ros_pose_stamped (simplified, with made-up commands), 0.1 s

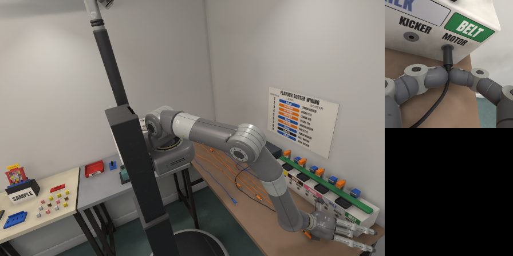R 580 -533 37, 81 -35 -47, -11 -88 46, 0, tips 0 -14 158, 30 103 172, 0 10 160, -30 105 171. Base. Camera -147 -779 882, 36 82 -45, 88 -46 -14
pose: {position: {x: 0.5795, y: -0.5333, z: 0.0373}, orientation: {x: 0.856, y: 0.065, z: 0.456, w: 0.237}}
gripper: {position: 0.0002}
thumb: {thumb_x: 0.0000, thumb_y: -0.0136, thumb_z: 0.1575}
index: {index_x: 0.0303, index_y: 0.1033, index_z: 0.1723}
middle: {middle_x: 0.0000, middle_y: 0.0099, middle_z: 0.1598}
ring: {ring_x: -0.0303, ring_y: 0.1049, ring_z: 0.1715}
base: {forward: 0.0000, left: 0.0000, turn_left: 0.000}

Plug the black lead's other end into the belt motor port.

pose: {position: {x: 0.5878, y: -0.5331, z: 0.0382}, orientation: {x: 0.855, y: 0.065, z: 0.457, w: 0.238}}
gripper: {position: 0.0000}
thumb: {thumb_x: 0.0000, thumb_y: -0.0077, thumb_z: 0.1549}
index: {index_x: 0.0303, index_y: 0.0977, index_z: 0.1747}
middle: {middle_x: 0.0000, middle_y: -0.0005, middle_z: 0.1552}
ring: {ring_x: -0.0303, ring_y: 0.0991, ring_z: 0.1741}
